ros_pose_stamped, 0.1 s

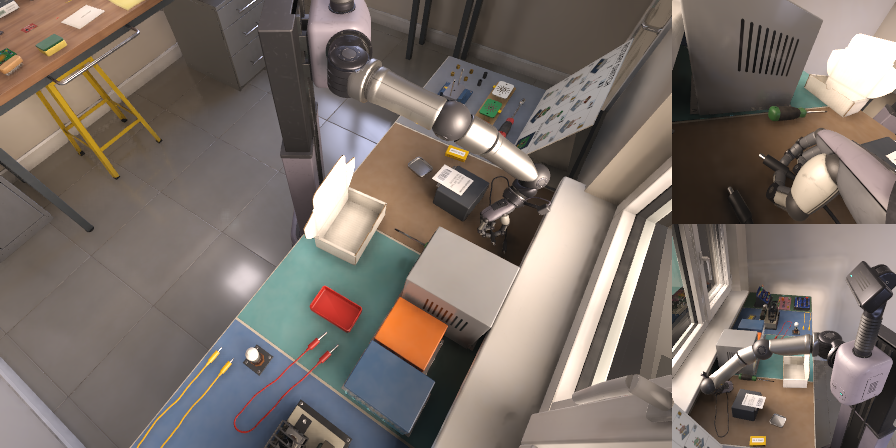R 485 -426 31, 9 -46 -88, -100 -8 -6, 1, tips 14 29 89, 15 48 91, 6 37 56, -8 34 51. Base. Camera 111 -967 1003, -6 51 -86, 100 5 -4
pose: {position: {x: 0.4849, y: -0.4264, z: 0.0308}, orientation: {x: 0.707, y: -0.664, z: 0.198, w: 0.141}}
gripper: {position: 0.0011}
thumb: {thumb_x: 0.0140, thumb_y: 0.0290, thumb_z: 0.0893}
index: {index_x: 0.0154, index_y: 0.0483, index_z: 0.0909}
middle: {middle_x: 0.0057, middle_y: 0.0371, middle_z: 0.0561}
ring: {ring_x: -0.0083, ring_y: 0.0340, ring_z: 0.0508}
base: {forward: 0.0000, left: 0.0000, turn_left: 0.000}

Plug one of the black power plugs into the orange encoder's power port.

pose: {position: {x: 0.4803, y: -0.4230, z: 0.0949}, orientation: {x: 0.722, y: -0.668, z: 0.175, w: 0.051}}
gripper: {position: 0.0000}
thumb: {thumb_x: 0.0160, thumb_y: 0.0370, thumb_z: 0.0863}
index: {index_x: 0.0174, index_y: 0.0403, index_z: 0.0869}
middle: {middle_x: 0.0057, middle_y: 0.0371, middle_z: 0.0541}
ring: {ring_x: -0.0083, ring_y: 0.0340, ring_z: 0.0488}
base: {forward: -0.0001, left: 0.0000, turn_left: 0.000}
